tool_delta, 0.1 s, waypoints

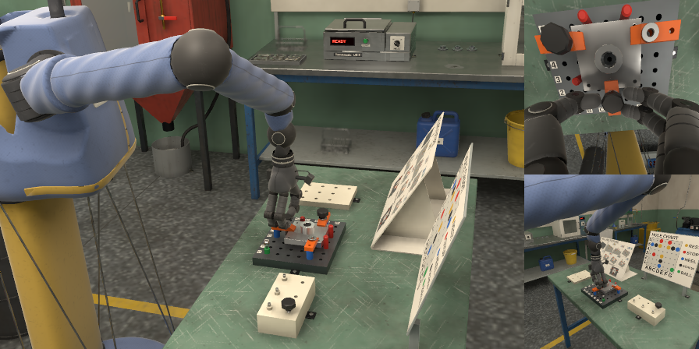R 17 869 1571, 1 100 0, -46 0 -89, 31, tips 0 -27 159, 15 26 160, -15 26 160. Base. Camera 945, -3 42 91, 100 6 0

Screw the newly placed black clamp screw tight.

R499500499500500453499t500500500i500500500m500499500
